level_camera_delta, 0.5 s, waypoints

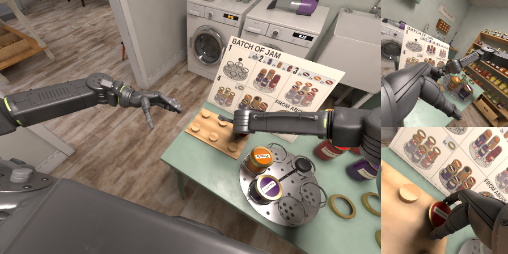R 214 571 376, 0 100 0, 61 0 79, 72, tips 13 -1 106, 20 83 106, 6 82 105, -8 34 55, -18 33 49. L -71 368 292, 62 34 -71, -76 1 -65, 81, tips 13 11 103, 18 -85 105, 3 -89 106, -11 -90 103, -23 -85 87. Base. Camera 600, 0 82 57, 100 0 0

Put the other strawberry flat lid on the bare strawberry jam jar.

R500492500501500500490t500503499i500494499m500494500r500499502l500500501 L500500500t500500500i500496499m500500500r500500500l499497498 B500500500
